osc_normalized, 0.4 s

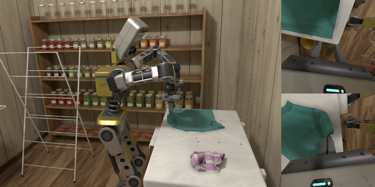R 359 -9 933, -1 0 -100, -100 9 1, 4. L 389 219 971, 0 -1 -100, -100 9 0, 40. Base. Camera 388 -1528 1535, -14 94 -30, 99 13 -4

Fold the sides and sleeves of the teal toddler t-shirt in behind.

[0.000, -0.001, 0.004, 0.000, 0.000, 0.000, 0.91, -0.028, -0.004, -0.106, -0.004, -0.030, 0.000, 0.36, 0.000, 0.000, 0.000]
